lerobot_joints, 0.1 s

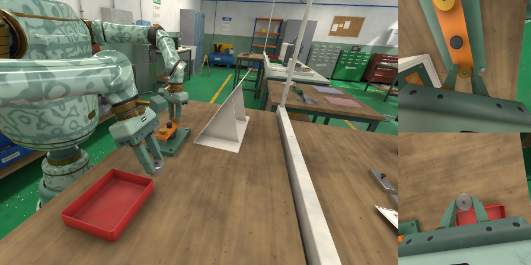R joints 78 74 -79 125 -148 95 41, 450 -357 144, 37 -12 -92, -29 -96 1, 34. L joints 99 17 -112 91 117 -82 143, 469 54 83, 0 0 -100, -72 69 0, 29. Torso joints 355. Base. Camera 524 -742 425, 6 89 -46, 100 -4 6
{"right_j1.pos": 77.5, "right_j2.pos": 74.1, "right_j3.pos": -79.1, "right_j4.pos": 124.6, "right_j5.pos": -148.2, "right_j6.pos": 94.7, "right_j7.pos": 40.8, "right_grip.pos": 31, "left_j1.pos": 99.2, "left_j2.pos": 16.7, "left_j3.pos": -111.6, "left_j4.pos": 91.1, "left_j5.pos": 116.5, "left_j6.pos": -81.8, "left_j7.pos": 143.0, "left_grip.pos": 26, "t1.pos": 355.3, "forward.pos": 0.0, "left.pos": 0.0, "turn_left.pos": 0.0}

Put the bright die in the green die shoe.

{"right_j1.pos": 77.0, "right_j2.pos": 75.4, "right_j3.pos": -79.0, "right_j4.pos": 127.9, "right_j5.pos": -148.8, "right_j6.pos": 95.6, "right_j7.pos": 42.3, "right_grip.pos": 0, "left_j1.pos": 99.8, "left_j2.pos": 16.2, "left_j3.pos": -112.4, "left_j4.pos": 90.9, "left_j5.pos": 116.8, "left_j6.pos": -81.7, "left_j7.pos": 147.1, "left_grip.pos": 40, "t1.pos": 355.3, "forward.pos": 0.1, "left.pos": 0.1, "turn_left.pos": 0.0}
